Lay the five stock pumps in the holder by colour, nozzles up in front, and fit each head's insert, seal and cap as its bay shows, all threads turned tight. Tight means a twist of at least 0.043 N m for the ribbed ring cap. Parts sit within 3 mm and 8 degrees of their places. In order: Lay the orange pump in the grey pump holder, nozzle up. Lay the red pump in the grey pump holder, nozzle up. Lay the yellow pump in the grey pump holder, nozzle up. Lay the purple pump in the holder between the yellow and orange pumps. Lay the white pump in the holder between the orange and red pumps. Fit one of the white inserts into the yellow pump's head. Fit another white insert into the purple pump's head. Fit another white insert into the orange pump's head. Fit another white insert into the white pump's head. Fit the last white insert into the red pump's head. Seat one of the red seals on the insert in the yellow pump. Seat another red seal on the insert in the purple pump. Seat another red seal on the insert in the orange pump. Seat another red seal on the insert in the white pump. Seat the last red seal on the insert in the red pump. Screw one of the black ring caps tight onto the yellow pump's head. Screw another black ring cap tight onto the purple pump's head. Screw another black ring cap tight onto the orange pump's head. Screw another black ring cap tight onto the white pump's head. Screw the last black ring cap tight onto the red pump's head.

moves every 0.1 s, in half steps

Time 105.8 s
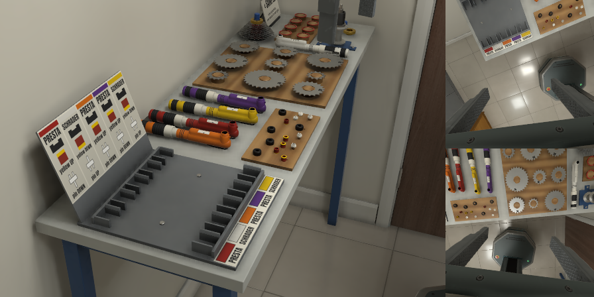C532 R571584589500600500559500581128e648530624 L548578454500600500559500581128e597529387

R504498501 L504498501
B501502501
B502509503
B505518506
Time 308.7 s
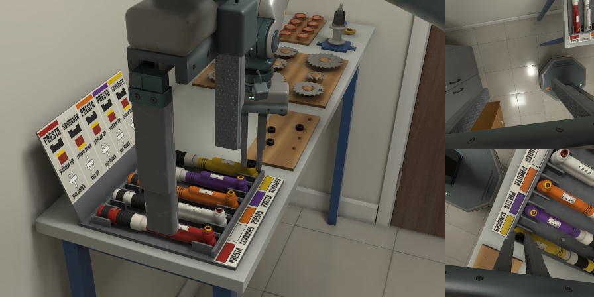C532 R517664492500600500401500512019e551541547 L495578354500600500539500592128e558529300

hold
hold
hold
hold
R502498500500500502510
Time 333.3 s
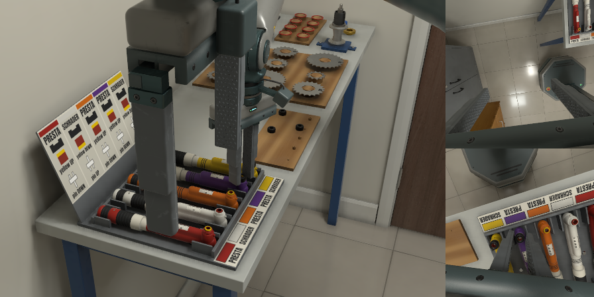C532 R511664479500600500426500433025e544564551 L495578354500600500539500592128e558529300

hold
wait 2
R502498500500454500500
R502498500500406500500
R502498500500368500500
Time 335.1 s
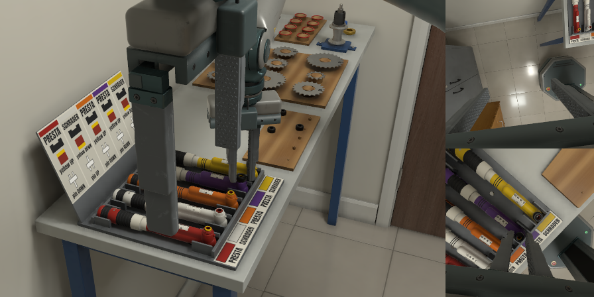C532 R511664479500600500597500525025e544570554 L495578354500600500539500592128e558529300

R502500502500346500500
R502498500500346500500
R502498500500346500500e498508500
R502498500500346502500
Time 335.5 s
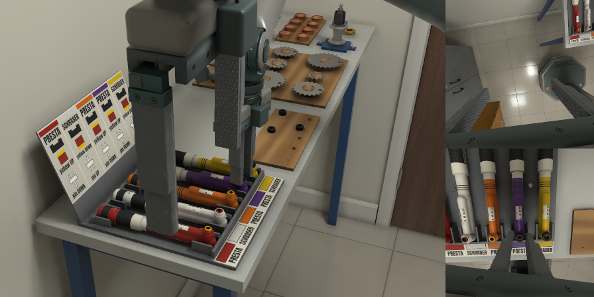C532 R511664480500600500546500589025e544572554 L495578354500600500539500592128e558529300

R502498500500354502500
R502498500500392500500
hold
R502498502500474500500
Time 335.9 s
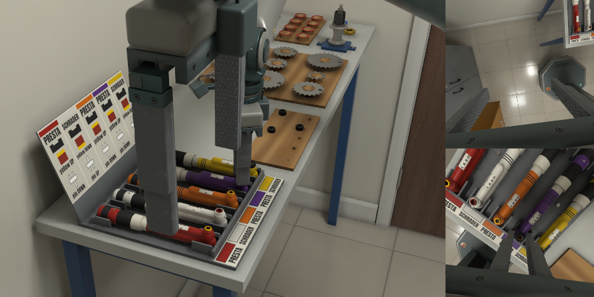C532 R511664479500600500483500599025e544573554 L495578354500600500539500592128e558529300

hold
hold
R504498501500500500495
hold
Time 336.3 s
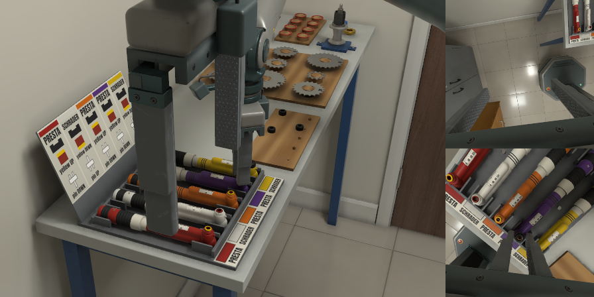C532 R511664480500600500479500598021e545573555 L495578354500600500539500592128e558529300

R504500501500500500495
hold
R502500500500506500500
R502500500500542500495
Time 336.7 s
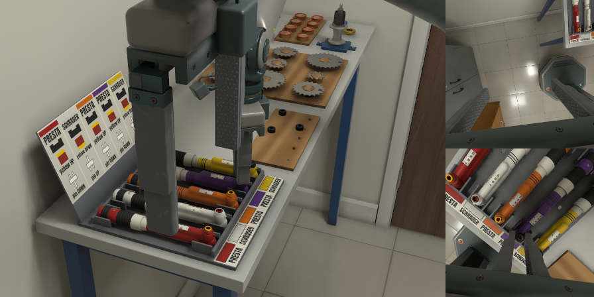C532 R511664480500600500480500598019e545573555 L495578354500600500539500592128e558529300

R502500500500586500500e497492493
R502500500500618500500
R502500500500636500500
R504500501500640500500
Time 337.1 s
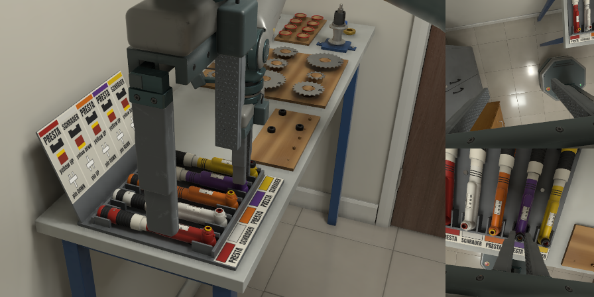C532 R511664479500600500541500591019e544572554 L495578354500600500539500592128e558529300

R504500501500642500500
R504500501500642500500e499492496
R504500501500644500500
R504500501500644500500
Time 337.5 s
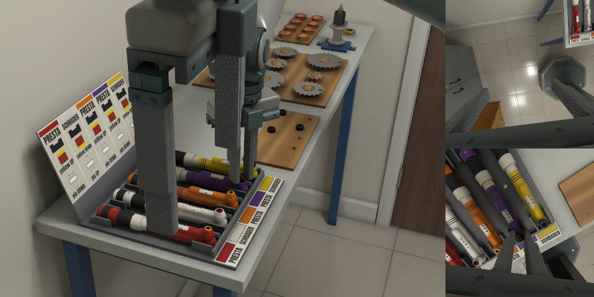C532 R511664479500600500593500536019e544571554 L495578354500600500539500592128e558529300

R504500501500644500500
R504500503500644500500e499492496
R502500502500644500500
R502500502500644500500
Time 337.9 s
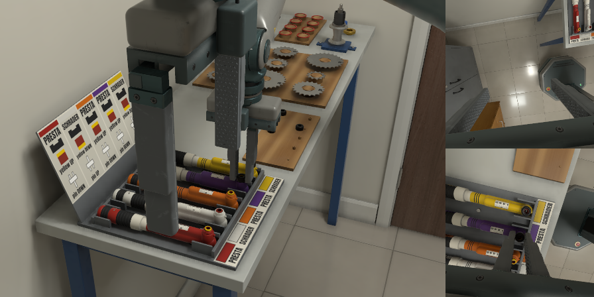C532 R511664479500600500592500460019e544569553 L495578354500600500539500592128e558529300

R502500500500644500500e497490493
R502500500500644500500
R502500500500644500500
R502500500500644500500
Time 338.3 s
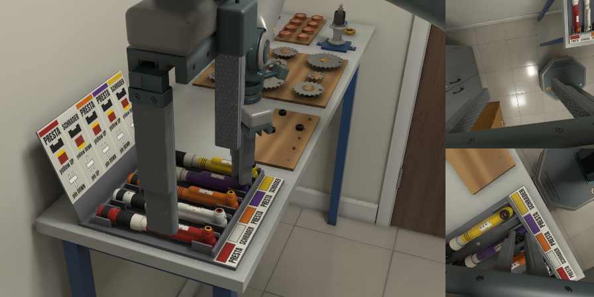C532 R511664479500600500537500407019e544568552 L495578354500600500539500592128e558529300

R502500500500642500500e499490496
R502500500500642500500
R502500500500644502500
R502500500500644502500e499488494
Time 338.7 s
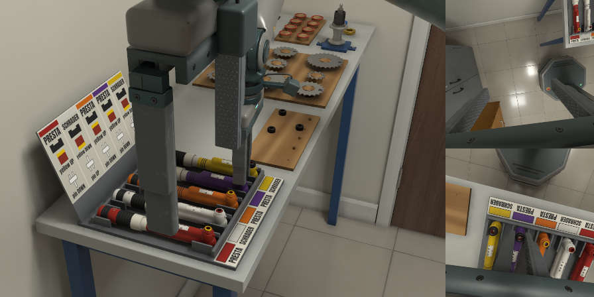C532 R511664479500600500461500408020e544566552 L495578354500600500539500592128e558529300

R502498500500638500500
R502498500500600500500
R504498501500560500500
hold
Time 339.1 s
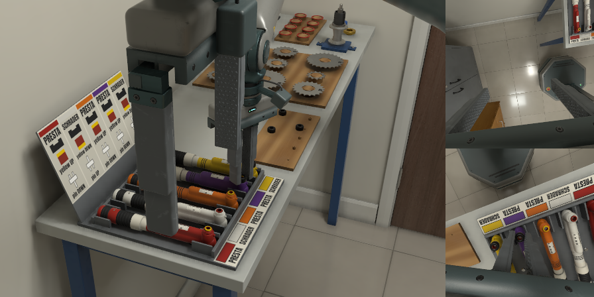C532 R511664479500600500420500439020e544565551 L495578354500600500539500592128e558529300

hold
hold
hold
R502498502500500500510
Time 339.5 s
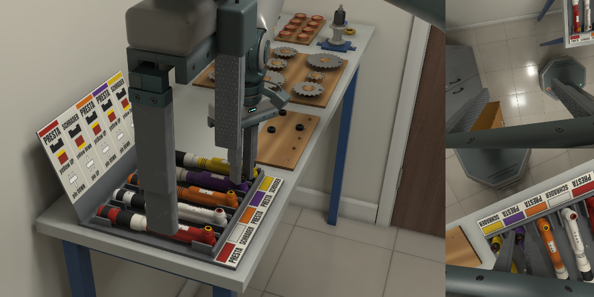C532 R511664479500600500419500441019e544564551 L495578354500600500539500592128e558529300

R502498502500500500508
hold
R502498500
R502496500
R502486500
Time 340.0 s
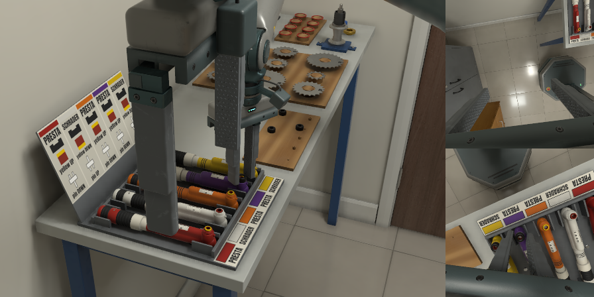C532 R511664480500600500419500441027e544564551 L495578354500600500539500592128e558529300

R504474503500498500500
R506468509500490500500
R508468520500478500500
R513476531500468500500
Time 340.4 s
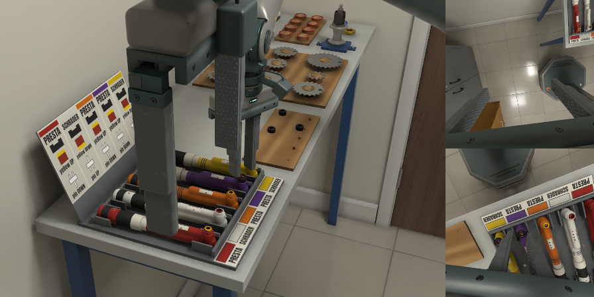C532 R512660481500600500423500436027e545562552 L495578354500600500539500592128e558529300

R517484542500458500500
R523490561500436500500e537498552
R529494583500414500500e552504571
R536496602500392500500e567508586
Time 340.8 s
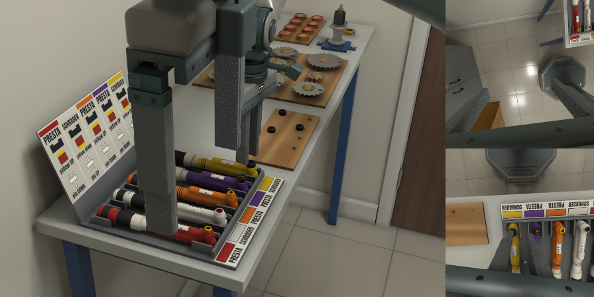C532 R515658491500600500450500413027e551562560 L495578354500600500539500592128e558529300

R539498615500378500500e580512594
R543500620500372500500e588512594
R542500622500370500500e591514588
R543498620500372500500e594514583
